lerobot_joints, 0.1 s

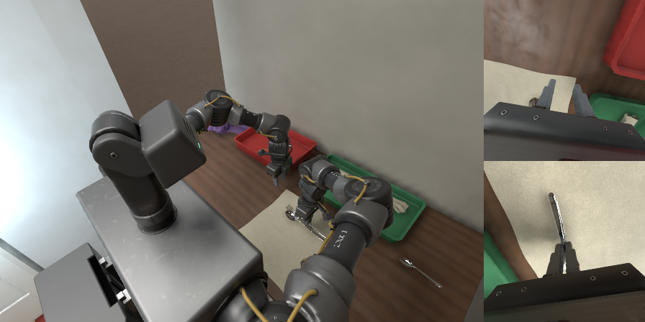R joints 83 -3 -113 70 -67 1 75, 527 -11 872, 0 0 -100, -100 0 0, 7. L joints 88 18 -112 77 -66 2 60, 587 187 909, 3 0 -100, 100 1 3, 34. Torso joints 823. Base. Camera 10 -310 1755, 44 58 -68, 73 -67 -9
{"right_j1.pos": 82.7, "right_j2.pos": -3.4, "right_j3.pos": -112.6, "right_j4.pos": 70.2, "right_j5.pos": -66.7, "right_j6.pos": 0.6, "right_j7.pos": 74.8, "right_grip.pos": 6, "left_j1.pos": 87.9, "left_j2.pos": 18.4, "left_j3.pos": -112.3, "left_j4.pos": 77.0, "left_j5.pos": -66.2, "left_j6.pos": 1.6, "left_j7.pos": 60.1, "left_grip.pos": 31, "t1.pos": 823.2, "forward.pos": 0.0, "left.pos": 0.0, "turn_left.pos": 0.0}

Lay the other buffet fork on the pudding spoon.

{"right_j1.pos": 82.3, "right_j2.pos": -3.6, "right_j3.pos": -112.8, "right_j4.pos": 69.7, "right_j5.pos": -66.3, "right_j6.pos": 0.5, "right_j7.pos": 74.6, "right_grip.pos": 4, "left_j1.pos": 87.9, "left_j2.pos": 18.4, "left_j3.pos": -112.3, "left_j4.pos": 77.0, "left_j5.pos": -66.2, "left_j6.pos": 1.6, "left_j7.pos": 60.1, "left_grip.pos": 31, "t1.pos": 823.2, "forward.pos": -0.2, "left.pos": 0.0, "turn_left.pos": 0.0}
